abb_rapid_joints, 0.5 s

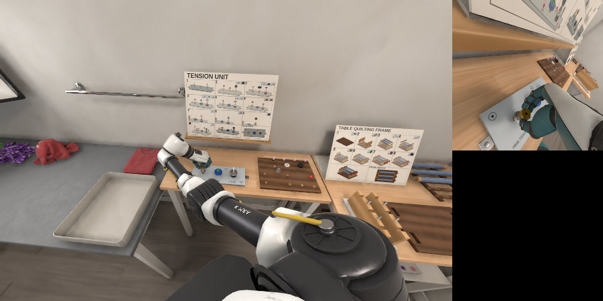R joints 51 -5 37 -38 -100 109, 580 -283 870, 0 0 -100, -28 -96 0, 18, tips 14 29 124, 23 62 125, 6 62 125, -10 41 57, -22 41 51. Torso joints 375. Base. Head -37 41. Camera 71 -53 1483, 59 -45 -67, -60 -80 1
MoveAbsJ [50.9,-5.4,37.5,-38.5,-99.8,108.6], vmax, fine, tool0;
g_MoveTo 17.7;
Set_thumb [13.9,29.3,124.1];
Set_index [23.3,62.1,124.9];
Set_middle [5.9,62.0,125.2];
Set_ring [-9.8,41.2,56.8];
Set_little [-21.7,41.1,51.3];
Set_torso [374.7];
Set_base [0.0,0.0,0.0];
Set_head [-36.8,41.2];

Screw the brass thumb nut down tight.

MoveAbsJ [43.8,-5.7,50.3,-41.3,-95.7,93.0], vmax, fine, tool0;
g_MoveTo 27.6;
Set_thumb [14.7,24.5,124.2];
Set_index [23.5,66.6,125.0];
Set_middle [5.9,67.5,125.3];
Set_ring [-9.7,40.1,58.4];
Set_little [-21.6,40.0,52.4];
Set_base [0.2,0.1,0.0];
